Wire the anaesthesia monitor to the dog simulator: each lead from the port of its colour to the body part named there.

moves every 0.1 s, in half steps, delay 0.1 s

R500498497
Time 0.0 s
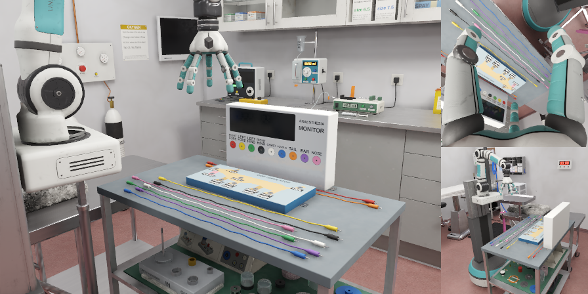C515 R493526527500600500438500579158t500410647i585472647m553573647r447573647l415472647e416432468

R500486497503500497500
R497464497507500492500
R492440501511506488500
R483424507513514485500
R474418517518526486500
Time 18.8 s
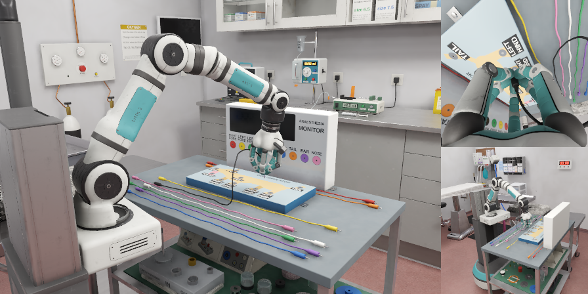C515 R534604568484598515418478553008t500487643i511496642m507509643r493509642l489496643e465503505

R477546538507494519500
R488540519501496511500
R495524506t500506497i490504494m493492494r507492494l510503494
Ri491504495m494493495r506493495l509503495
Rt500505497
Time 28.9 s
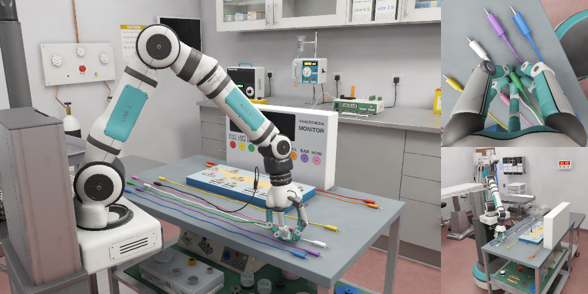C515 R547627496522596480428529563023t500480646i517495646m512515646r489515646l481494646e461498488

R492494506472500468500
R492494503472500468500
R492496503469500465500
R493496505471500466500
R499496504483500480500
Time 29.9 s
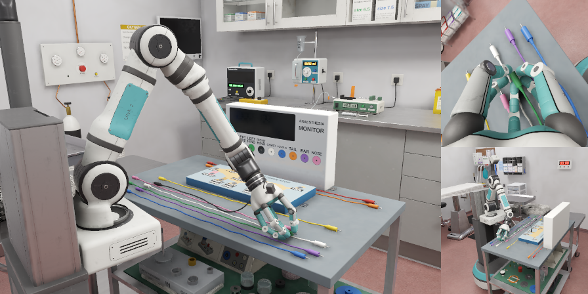C515 R546625497551573455445568548023t500480646i517495646m512515647r489515646l481494646e459498497

R492496501482502478500t500504498i495501498m496496497r504496497l505501498
R490492505469500465500t500508496i488503494m492490493r508490494l512504494
R495492509475498470500t500513492i482506488m488484488r512484488l519506488
R497494503489500485500t500513493i482506488m488485488r512485488l518506488
Rt500510494m490488490l515505490
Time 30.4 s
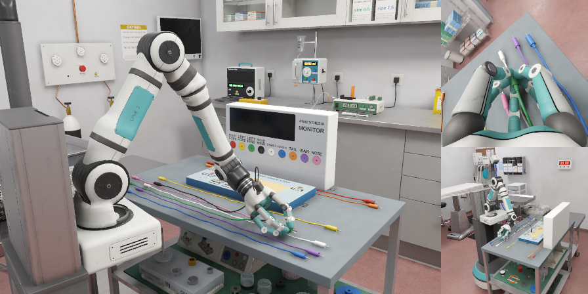C515 R545624498564553444461585535009t500486643i511496643m507509643r493509643l488496643e463502504

R498498496498500499500
hold
R501500498502500504500r509488490
R502504494517500520500
R506508490532502536500
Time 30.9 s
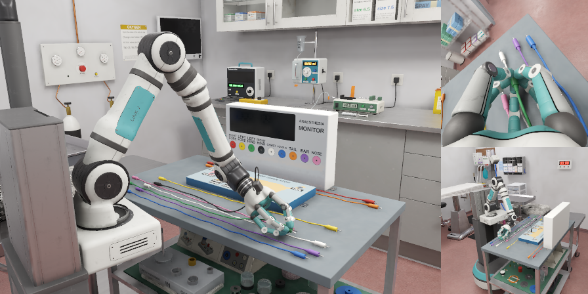C515 R545624498560559446456581539008t500486643i511496643m507509642r493509643l488496643e462501502

R508504488537500540500
R508502491535500539500
R507500495524500527500
hold
R498498499
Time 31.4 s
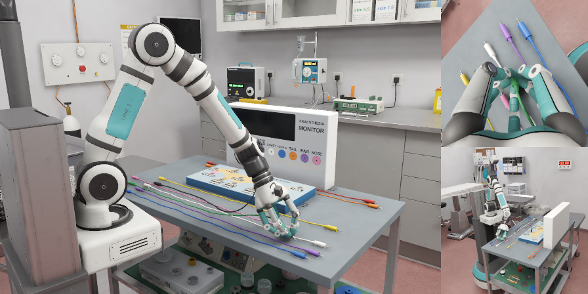C515 R546626496541584464437555556008t500486643i511496643m507509642r493509643l488496643e459497493

hold
hold
R497488500501498498500
R495472503504498495500
R492452512505498491500
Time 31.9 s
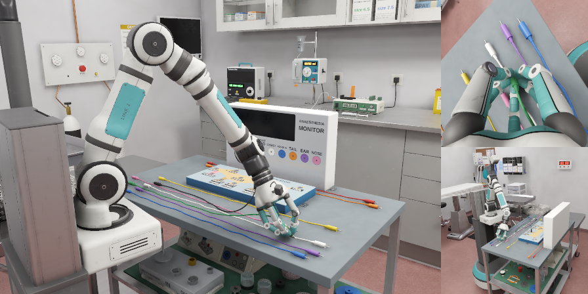C515 R546623497542584465438555556008t500486643i511496643m507509642r493509643l488496643e456496492

R490436523506500490500
R490420542512502492500
R491410561517506496500
R494412580521508503500i485507489m492489491l515504490
R494422591526510510500
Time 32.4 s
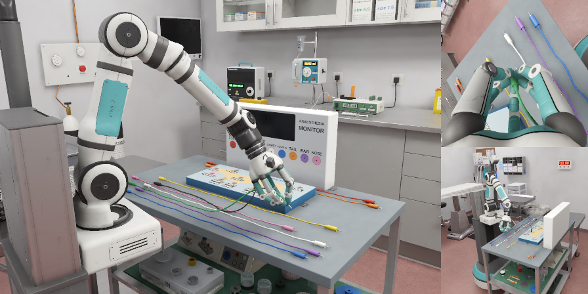C515 R544602512546585474442550565008t500486643i511496643m507509642r493509643l488496643e441491487

R496440601531512519500
R497458609535512530500
R499480613539508540500
R502502616543506548500
R503528612541504550500
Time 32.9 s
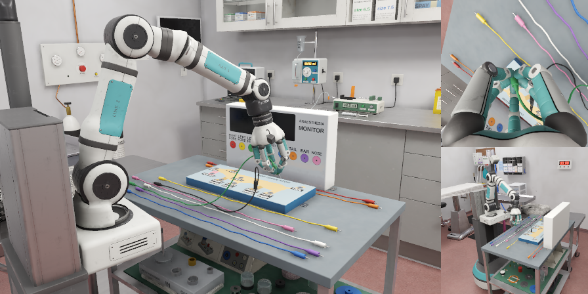C515 R542593543516599502441508580008t500486643i511496643m507508642r493509643l488496643e450494493

R504552605540500549500
R502564585532498542500
R502570561522498533500
R501562535513500522500
R500552516504500511500
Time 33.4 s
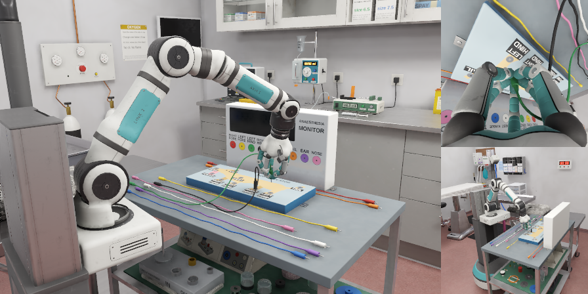C515 R542609565482595525445469577008t500486643i511496643m507508642r493509643l488496643e471507504

R499530504500500506500
R500512500t500510494i484506489m490488490r510487490l515505490
R500502497500500500500
hold
hold
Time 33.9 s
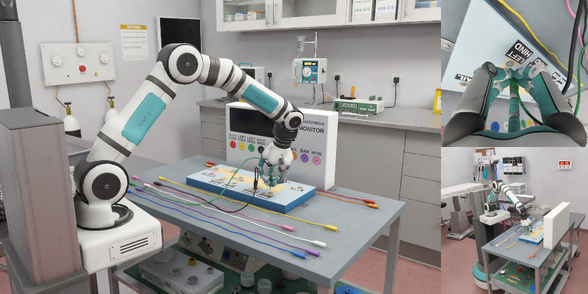C515 R541613566480595525445468577008t500486643i511496643m507508642r493509643l488496643e474509505

hold
hold
R500498497
hold
R500500497
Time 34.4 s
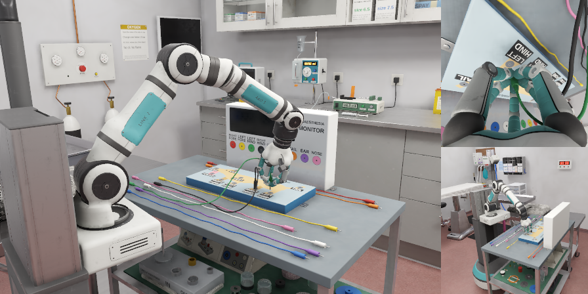C515 R542613565480595525445468577008t500486643i511496643m507508642r493509643l488496643e474509505

R501504498
R501508498
R498512499
R497514497
R498514499
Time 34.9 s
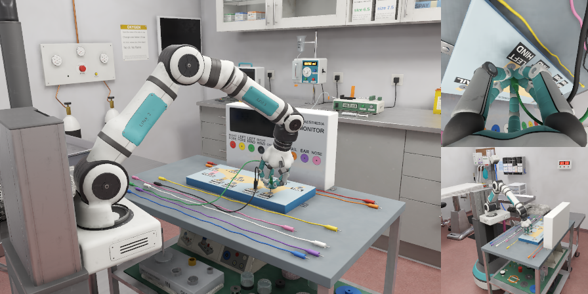C515 R542616566480595525445468577008t500486643i511496643m507508642r493509643l488496643e475510506

R500510497
hold
hold
hold
R498504499t500514492i480507485m488484486r513483485l520506486
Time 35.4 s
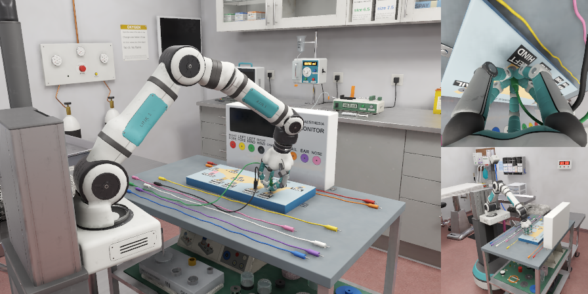C515 R542617565480595525445468577008t500486643i511496643m507509642r493509643l488496643e475510506

R498508499t500524482i468511470m480474471r520473470l532510471
R498516499t500528477i464513462m477470463r523469462l537512463
R498524499i463513462
R497526500m478470463
R497532500l537510463
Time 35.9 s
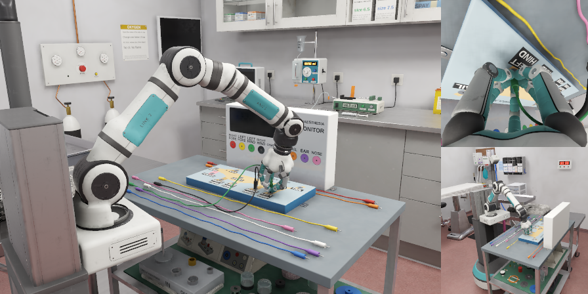C515 R542619565480595525445468577006t500488642i510497642m506508642r494509642l489498642e476511506

Rt500526479i464511463
R498522499
hold
hold
R498512499
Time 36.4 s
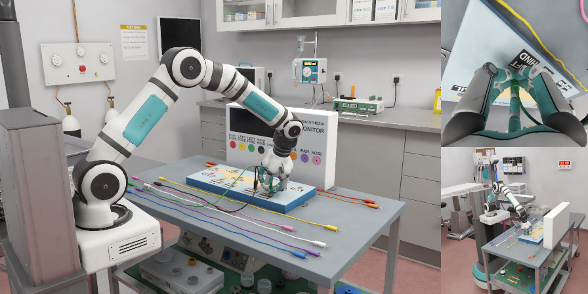C515 R542620565481595525445468577006t500489641i510497642m506508642r494510642l489498642e476512507

R498504499
R498498499
R498496499i464511464m478470464l536509465
R498498499t500519487i472509476m482477476r517475475l529507476
Rt500504498i492503495m494493495r505492494l510502495
R498498499t500493504i508498504m505507504r495506504l494497504
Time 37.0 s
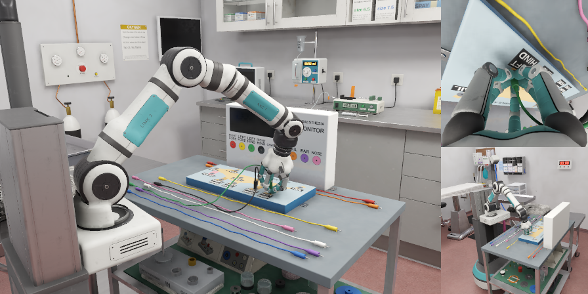C515 R542620565480595525445468577006t500488642i510497642m506508642r494509642l489497642e476511507

R498494499t500491504i510497504m506509504r494508504l491496504
R498486499t500491504i511497504m506510504r493509504l491496504
R498482499t500492503i507498502m504506502r496505502
R498486499t500498501i502499501m501502501r499501501l498499501
Rt500501500
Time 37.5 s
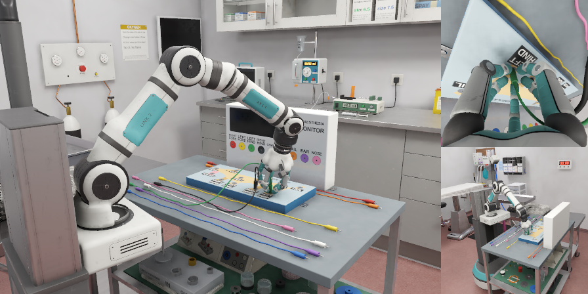C515 R542617566480595525445468577029t500477647i521493647m513518646r487518647l479493647e475510506

R500498497i499500500
hold
hold
hold
R498482496501500498500t500499500i501500500m501501500r499501500l499500500
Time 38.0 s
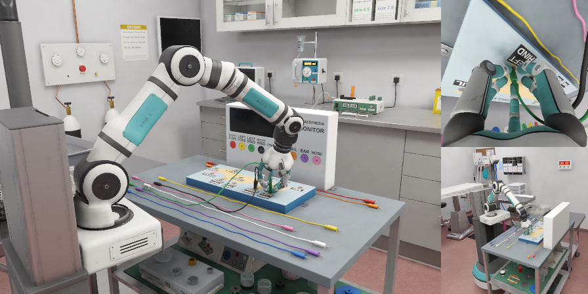C515 R542617565480595525445468577027t500478647i520493647m513517647r488517647l479493647e475510506

R498462496502500494500t500496500i503499500m502503500r497503500l497499500
R493438496505500491500
R484420500506502490500
R468400509505512491500
R452392519502526494500r500501500
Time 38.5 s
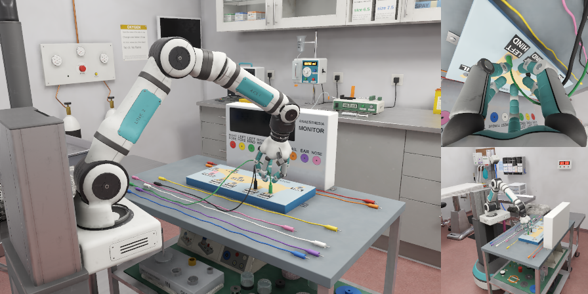C515 R540605565486595528444468576034t500475647i523493647m514520647r485519647l477492647e468504502

R441404525499544502500
R435422528495560509500
R435442531495566514500
R437454532497566516500
R438466531498568517500
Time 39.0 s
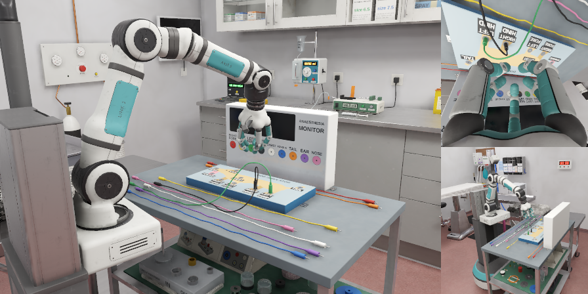C515 R523580574497595530490470595034t500475647i523492647m515520647r485520647l476492647e446493495

R438474531497568519500
R437482532497566519500
R436490534497566519500
R434496532497566519500
R433500534497566519500
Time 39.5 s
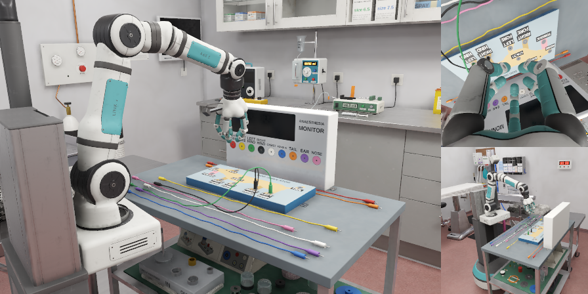C515 R506575583500596528552476582034t500475647i523492647m515520647r485520647l476492647e438491493

R433504537497566519500
R431512535496566520500
R430518537494564519500
R429522538494564516500
R426526539494564516500
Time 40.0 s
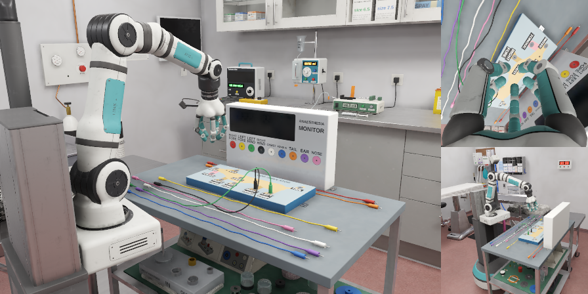C515 R487579594500597523593492536035t500475647i523492647m515520647r485520647l476492647e435491497

R425532540494564516500
R421538545492564515500
R419544546491564513500
R415554548491562511500
R412560548489562509500
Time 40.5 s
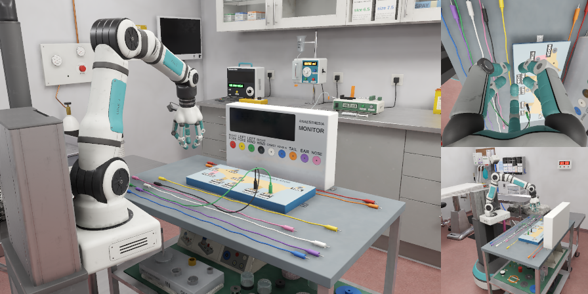C515 R468588606499599516598504482035t500475647i523492647m515520647r485520647l476492647e434494505

R411568550489556506500
R414574549489548504500
R427574540490534502500
R445568529493518502500
R466554518495508503500
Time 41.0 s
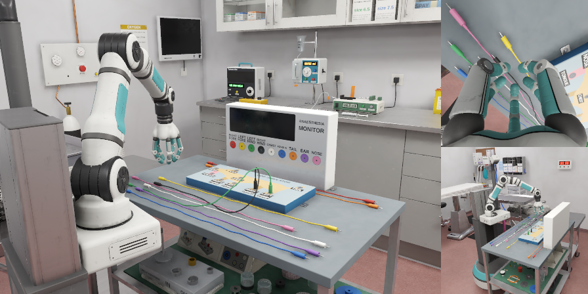C515 R445608619500600505579503439035t500475647i523492647m515520647r485520647l476492647e431502524

R482540508496500502500
R493522502497498500500
hold
hold
hold
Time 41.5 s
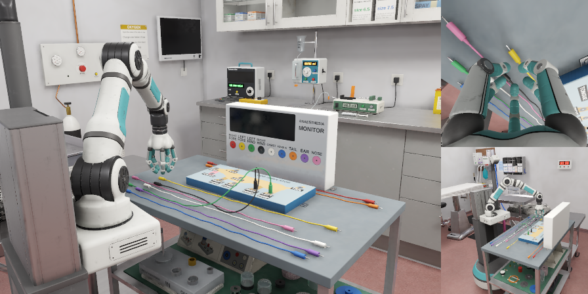C515 R439618622499600501577501437035t500475647i523492647m515520647r485520647l476492647e430507532

hold
hold
hold
R501496496
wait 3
R496508510
R493520523
